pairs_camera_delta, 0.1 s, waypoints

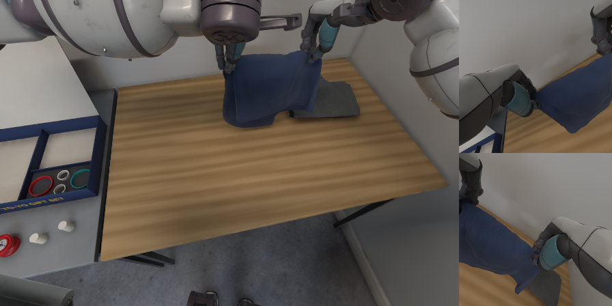R 213 -258 547, -3 43 90, -25 -88 40, 2, tips 23 50 151, 28 73 154, 7 72 153. L -3 -221 525, -3 39 92, 18 91 -38, 0, tips 22 -54 151, 28 -74 154, 6 -69 153. Base. Head 10 58. Camera 647, 0 -52 -85

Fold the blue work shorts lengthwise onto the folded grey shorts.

R: position x=+8 y=-9 z=+3 rotation rx=-0.4 ry=-0.2 rz=-0.4 grip=-2 thumb thumb_x=+3 thumb_y=+27 thumb_z=-12 index index_x=+1 index_y=-22 index_z=-10 middle middle_x=+0 middle_y=-10 middle_z=-5 | L: position x=+6 y=-10 z=+3 rotation rx=-0.4 ry=-0.2 rz=-0.5 thumb thumb_x=+4 thumb_y=-26 thumb_z=-12 index index_x=+1 index_y=+23 index_z=-9 middle middle_x=+0 middle_y=+8 middle_z=-3 | base forward=+0 left=+0 turn_left=+0.0 | head pan=-0.9 tilt=+0.1
